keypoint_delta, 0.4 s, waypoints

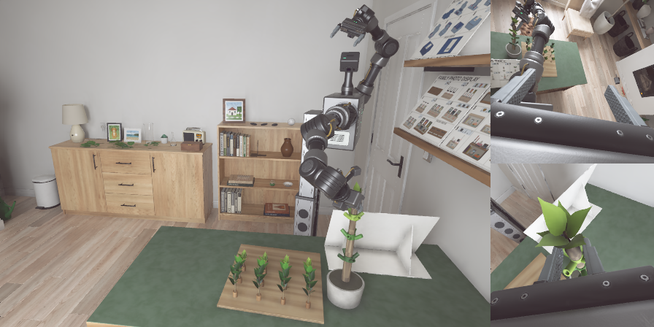R 381 445 963, 60 62 51, 65 0 -76, 31. L 466 -146 1556, -60 59 -54, -79 -35 50, 110. Base. Camera 1627, 0 29 96, 100 -1 0

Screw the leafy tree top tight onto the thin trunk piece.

R493502509538499457494499500 L501500499 B500500500
